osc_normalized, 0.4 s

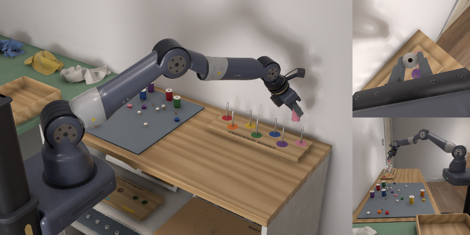R 726 -428 156, 49 -32 -81, -54 -84 1, 29. Base. Camera -700 -991 1009, 69 52 -51, 59 -80 -3

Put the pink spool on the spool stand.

[0.072, -0.161, -0.036, 0.002, 0.002, -0.006, 0.56, 0.000, 0.000, 0.000]
